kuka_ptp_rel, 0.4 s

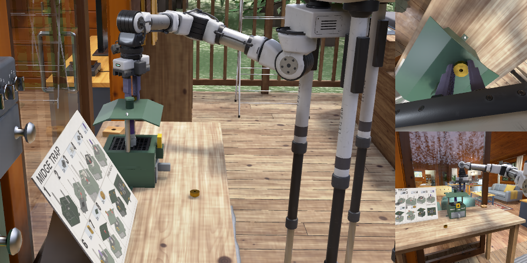R joints 43 104 -82 90 -76 97 -79, 779 35 1034, 1 0 -100, -79 -62 -1, 25. Torso joints 627. Base. Camera 1023 1637 1504, -25 -91 -34, -96 27 1

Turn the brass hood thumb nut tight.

PTP_REL {A1 0.11, A2 3.65, A3 -3.67, A4 -0.22, A5 3.55, A6 -3.26, A7 50.44}
GRIP(0.0)
